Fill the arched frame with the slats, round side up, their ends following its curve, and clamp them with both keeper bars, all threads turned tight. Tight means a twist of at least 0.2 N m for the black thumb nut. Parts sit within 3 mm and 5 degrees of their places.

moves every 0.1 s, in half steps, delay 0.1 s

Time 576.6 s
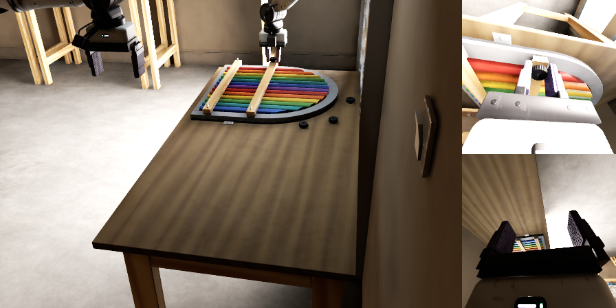C531 R430598508500600500403500523094e356552542 L530658686500600500594500467026e565558636

L500500500500608500500
L501500498500608500500
L501500498500610500500
L501500498500610500500e495522477
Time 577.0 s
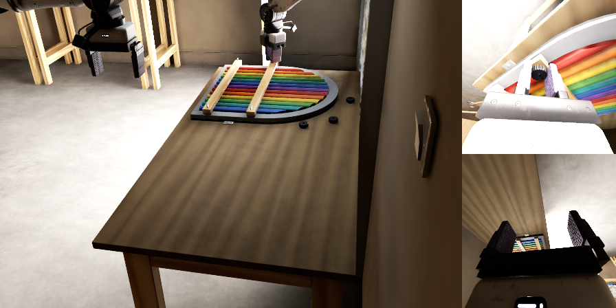C531 R430598508500600500403500523094e356552541 L530658686500600500539500408026e565562632

L501500498500610500500
L501500498500610500500
L501500498500610500500
L501500498500610500500e492522479
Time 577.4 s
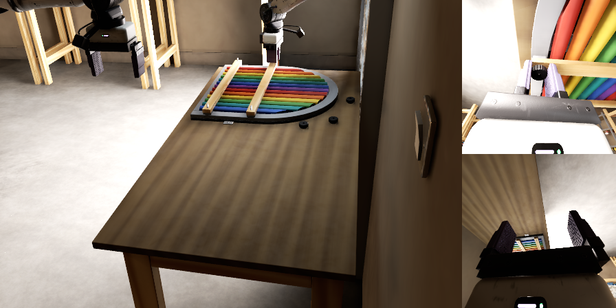C531 R430598508500600500403500523094e356552542 L530658686500600500458500409026e564566627

L501500498500610500500
L501500498500608500500
L501500498500608500500
L501500498500610500500e486524479
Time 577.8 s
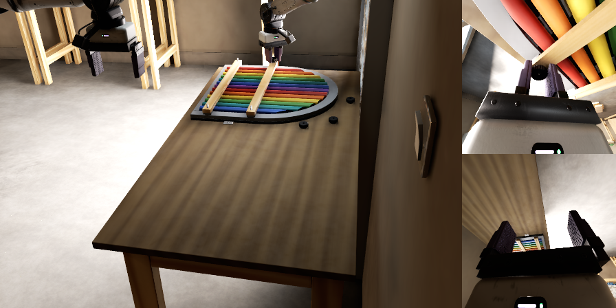C531 R430598508500600500403500523094e356552542 L530658686500600500405500470026e562571623

L501500498500610500500
L501500498500610500500
L501500498500610500500
L499500497500610500500
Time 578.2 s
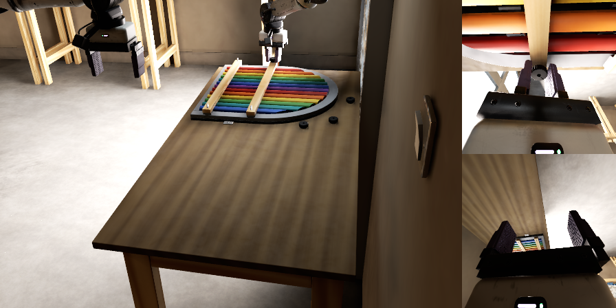C531 R430598508500600500403500523094e356552542 L530658686500600500414500551026e559575619

L499500497500610500500
L499500497500610500500e489514488
L499500497500610500500e497504497
L499500497500608500500e497504497
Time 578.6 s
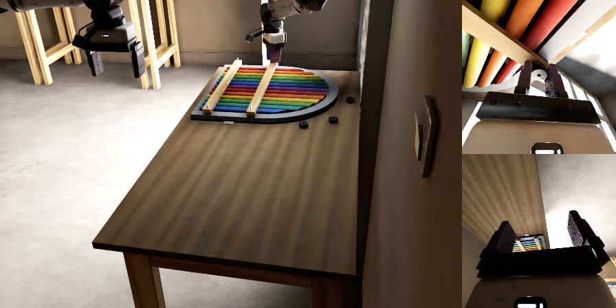C531 R430598508500600500403500523094e356552542 L530658686500600500481500598026e556579616

L499500497500598500500e502498501
L499500497500560500500
hold
hold
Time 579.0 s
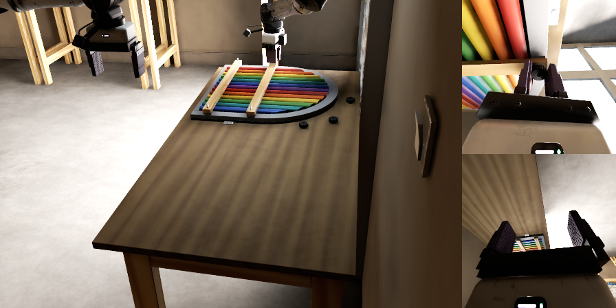C531 R431598508500600500403500523094e356552542 L530658686500600500546500589026e556579616

L501500498500498500510
L501500498500498500507
hold
hold
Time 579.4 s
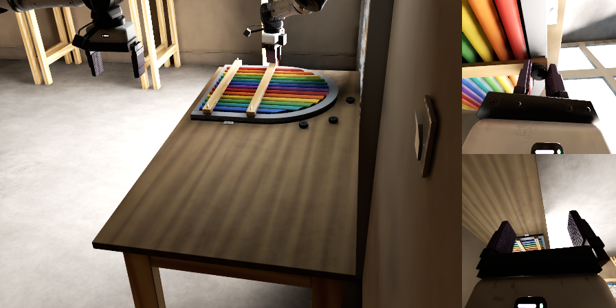C531 R430598508500600500403500523094e356552542 L530658686500600500547500588032e556579616

L497500501
L497500501500470500500
L499500502500426500500
L501500503500398500500
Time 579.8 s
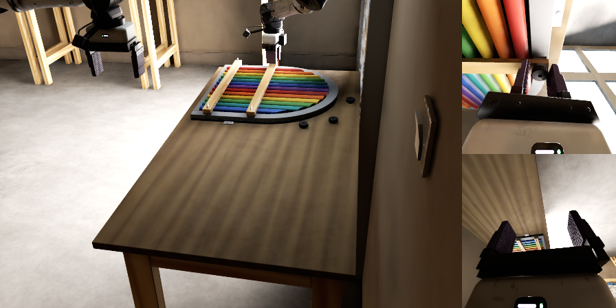C531 R430598508500600500403500523094e356552542 L530658686500600500531500595033e557579616

L500500500500392500500
L500500500499392502500
L500500500499390502500
L500498500500390500500
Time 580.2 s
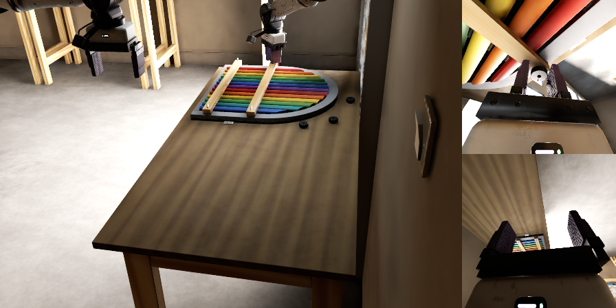C531 R430598508500600500403500523094e356552542 L530658686500600500451500587033e560573621

L500498500500390500500
L500500500500390500500e508484515
L500500500500390500500
L499500497500390500500
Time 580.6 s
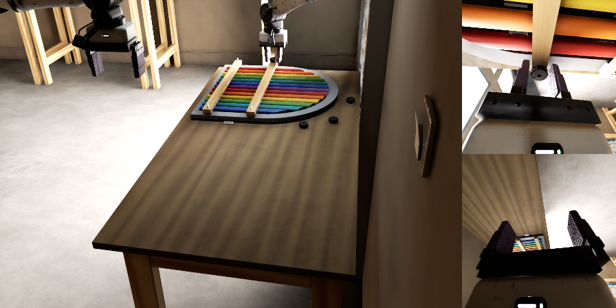C531 R431598508500600500403500523094e356552542 L530658686500600500402500522033e563569625

L502500501500392500500
L502500501500392500500
L500500500500390500500
L498500499500390500500e503486516
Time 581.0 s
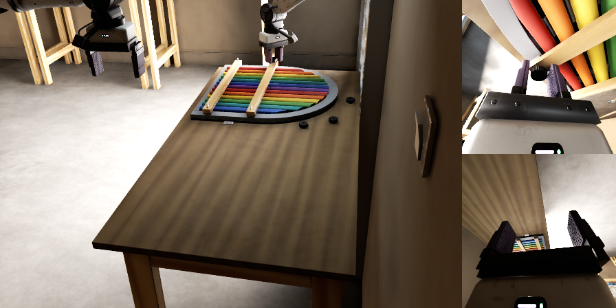C531 R431598508500600500403500523094e356552542 L530658686500600500418500443033e564564629

L500500500500390500500
L500500500500390500500
L499498502501390498500
L500500500500392500500
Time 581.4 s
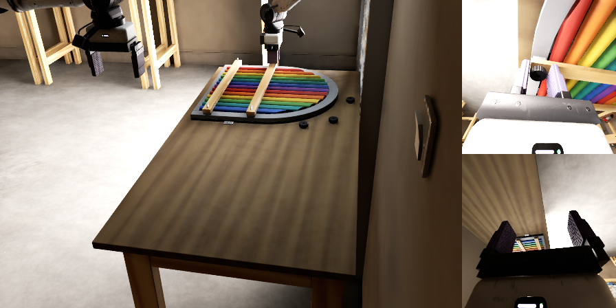C531 R431598508500600500403500523094e356552542 L530658686500600500488500401033e565560633

L500500500500392500500e501484517
L500500500500390500500e500494506
L498500499500390500500e499498502
L501500498500390500500e500500500
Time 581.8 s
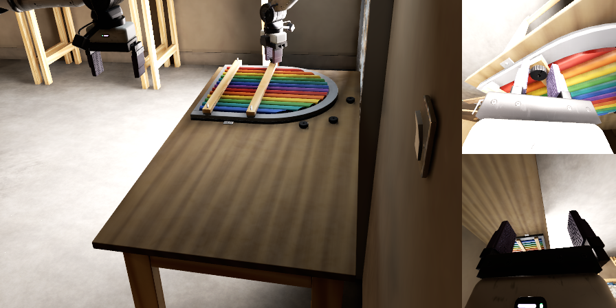C531 R431598508500600500403500523094e356552542 L530658686500600500565500424033e565557637

L500500500500390500483e500498500
L500500500500420500500
L500500500500464500500
hold
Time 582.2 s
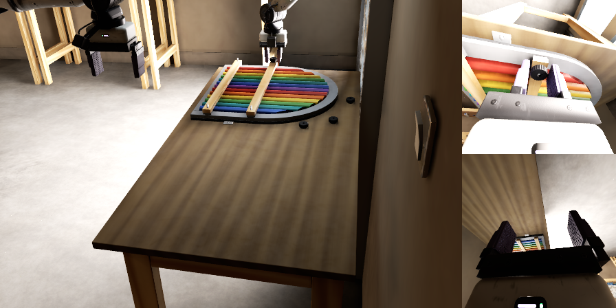C531 R430598508500600500403500523094e356552542 L530658686500600500598500481033e565557637

hold
hold
hold
L500500500500530500500
L500500500500574500500
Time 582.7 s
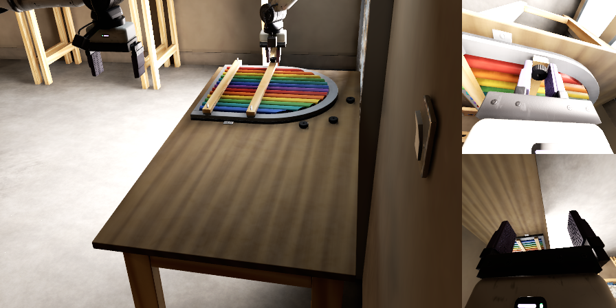C531 R430598508500600500403500523094e356552542 L530658686500600500598500482026e565556637

L500500500500602500500e500520479
L502500501500608500500
L502500501500610500500
L502500501500610500500
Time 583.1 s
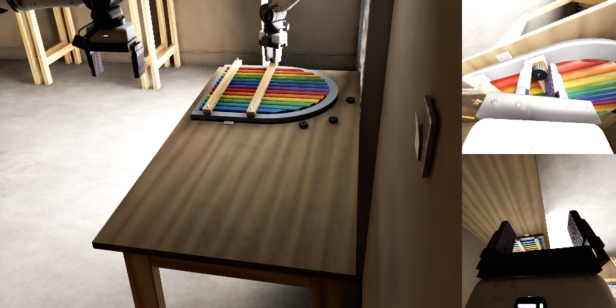C531 R430598508500600500403500523094e356552541 L530658686500600500566500425026e565560634

L503500499500610500500e495520477
L503500499500610500500
L503500499500610500500
L503500499500610500500
